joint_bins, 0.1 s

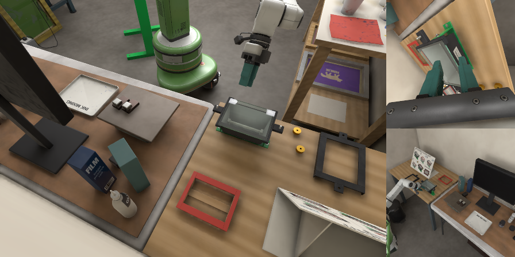R joints -17 77 69 70 -77 -67 -60, 954 -302 160, 32 -53 -79, -12 80 -59, 30. Torso joints 314. Base. Camera 1332 -762 692, -49 31 -81, 56 83 -3

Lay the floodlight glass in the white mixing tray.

123 120 121 127 128 137 118 81 128 128 128 128
